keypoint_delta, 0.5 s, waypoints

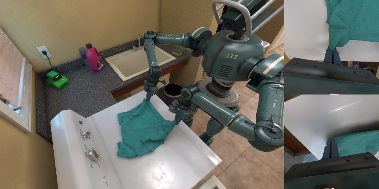R -9 661 604, -24 96 -12, 48 0 -88, 2. L 144 646 401, -20 97 -15, -34 8 94, 3. Base. Camera 1686, -5 71 70, 100 8 0

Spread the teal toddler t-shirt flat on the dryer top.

R533538519531506512527506520 L541545520524505526531508519 B500500500
